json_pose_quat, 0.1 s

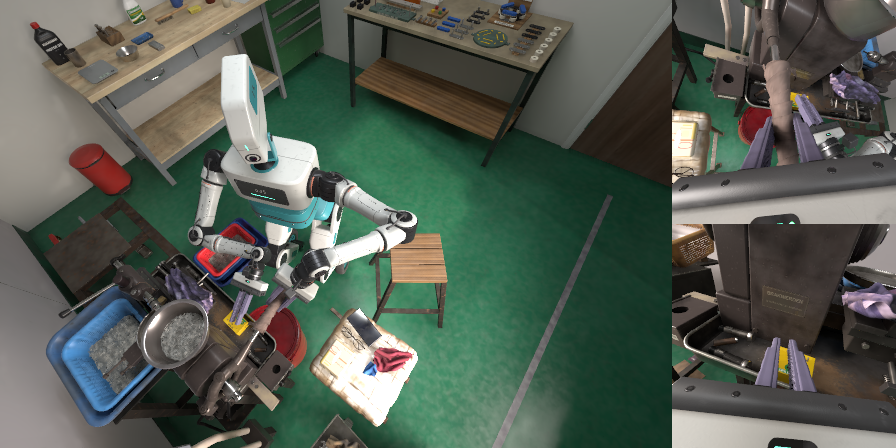R 561 12 64, 92 -9 -39, -10 -100 0, 14. L 492 189 229, 38 -52 -76, -17 -85 49, 30. Base. Camera 673 532 1175, -47 -22 -85, -32 95 -7
{"right": {"position": [0.561, 0.012, 0.064], "rotation": [0.027, 0.831, -0.040, 0.553], "gripper": 0.014}, "left": {"position": [0.492, 0.189, 0.229], "rotation": [0.270, 0.939, -0.028, 0.212], "gripper": 0.030}, "base": [0.000, 0.000, 0.000]}

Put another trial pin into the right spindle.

{"right": {"position": [0.568, -0.003, 0.068], "rotation": [0.023, 0.855, -0.042, 0.516]}, "left": {"position": [0.492, 0.187, 0.229], "rotation": [0.272, 0.939, -0.023, 0.210], "gripper": 0.000}}
